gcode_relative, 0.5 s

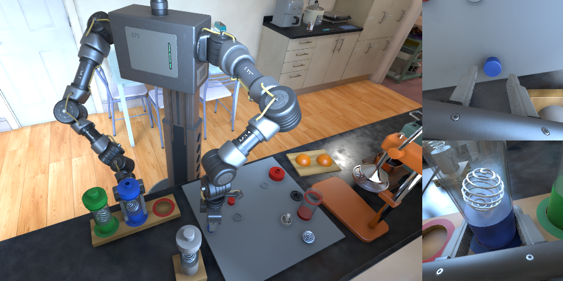R 553 123 41, 67 66 -35, 70 -71 0, 56. L 489 396 60, -1 0 -100, 93 36 -1, 44. Base. Camera 945 514 835, -73 -22 -65, -34 94 5

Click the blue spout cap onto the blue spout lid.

T1 G91 G1 X0.0 Y0.0 Z0.0 A0.0 B0.0 C0.0 S46.2
T2 G91 G1 X0.1 Y0.7 Z-4.7 A0.1 B0.0 C2.3 S43.6
